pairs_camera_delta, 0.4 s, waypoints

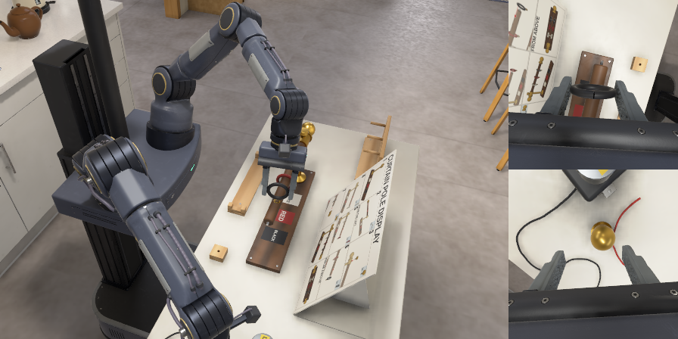R -78 399 871, 0 71 71, 59 57 -57, 74. L 59 55 1080, -9 91 41, -98 -15 11, 55. Base. Camera 1022, 3 -73 -68

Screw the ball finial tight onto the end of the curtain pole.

R: position x=+5 y=+32 z=+5 rotation rx=-1.5 ry=-0.7 rz=+1.4 | L: position x=-30 y=+71 z=-10 rotation rx=-0.3 ry=+6.7 rz=+5.8 grip=-3 | base forward=+0 left=+0 turn_left=+0.0
